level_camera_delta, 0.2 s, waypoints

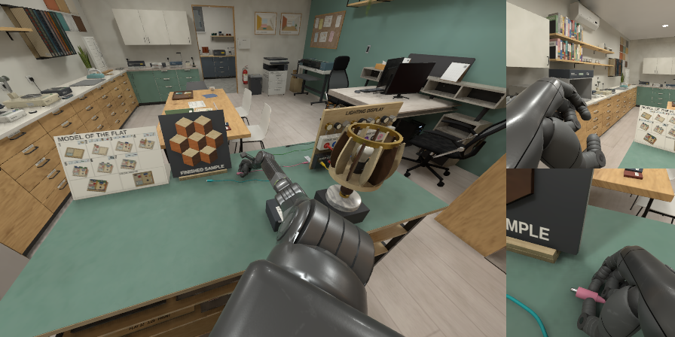R -75 621 739, -48 87 -12, -25 0 97, 1, tips 18 35 105, 19 56 107, 7 44 71, -10 40 63, -21 40 57. L -462 144 -305, -9 49 87, 74 61 -26, 10, tips 17 -29 107, 18 -64 108, 6 -43 74, -10 -40 66, -21 -39 60. Base. Head -61 38. Camera 617, 0 61 79, 100 0 0

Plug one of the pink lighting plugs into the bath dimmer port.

R500500500500500500499t500510494i502490494m500500498r500500498l500500498 L500500500500500500501t500500500i500500500m500499500r500500500l500500500 B500500500
